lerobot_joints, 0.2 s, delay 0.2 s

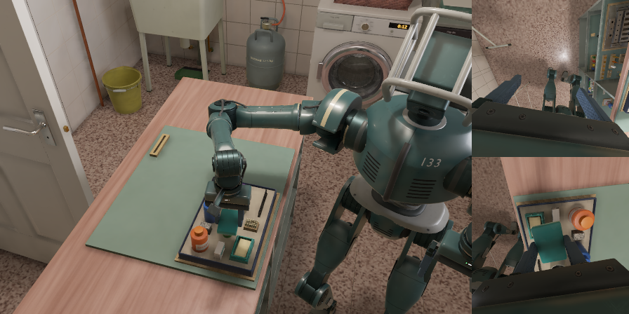R joints 75 65 -62 111 -91 106 16, 414 -315 149, 0 0 -100, 47 -88 0, 51. L joints 126 52 -96 115 -61 101 -116, 362 206 278, 0 0 -100, 0 -100 0, 110. Torso joints 387. Base. Camera 960 125 1024, -59 -44 -68, -60 80 -1
{"right_j1.pos": 75.0, "right_j2.pos": 65.2, "right_j3.pos": -61.5, "right_j4.pos": 111.4, "right_j5.pos": -90.6, "right_j6.pos": 105.9, "right_j7.pos": 16.4, "right_grip.pos": 46, "left_j1.pos": 125.6, "left_j2.pos": 52.1, "left_j3.pos": -96.1, "left_j4.pos": 114.6, "left_j5.pos": -60.8, "left_j6.pos": 100.8, "left_j7.pos": -115.9, "left_grip.pos": 100, "t1.pos": 387.3, "forward.pos": 0.0, "left.pos": 0.0, "turn_left.pos": 0.0}

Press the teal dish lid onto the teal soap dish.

{"right_j1.pos": 68.1, "right_j2.pos": 61.7, "right_j3.pos": -65.2, "right_j4.pos": 115.3, "right_j5.pos": -96.9, "right_j6.pos": 98.6, "right_j7.pos": 29.4, "right_grip.pos": 41, "left_j1.pos": 125.6, "left_j2.pos": 52.2, "left_j3.pos": -96.1, "left_j4.pos": 114.6, "left_j5.pos": -60.8, "left_j6.pos": 100.8, "left_j7.pos": -115.9, "left_grip.pos": 100, "t1.pos": 387.3, "forward.pos": 0.0, "left.pos": 0.0, "turn_left.pos": 0.0}
